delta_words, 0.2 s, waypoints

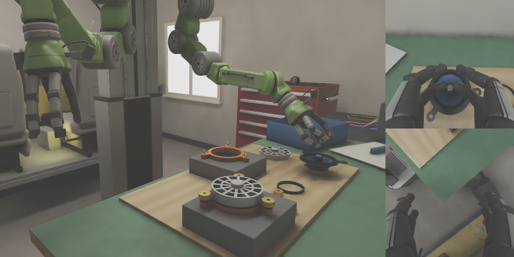R -256 118 536, 13 99 -9, 17 -11 -98, 126, tips 18 -74 147, 18 74 147, -18 74 147, -18 -74 147. L 401 235 835, 57 65 -51, -67 0 -74, 16, tips 18 19 145, 18 -13 143, -18 -13 143, -18 13 144. Base. Camera 351, 0 23 97, 100 -1 0

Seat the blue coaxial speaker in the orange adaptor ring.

R right 0 L left 1 near 1 open 18t500507502i500488504m500488504r500512504
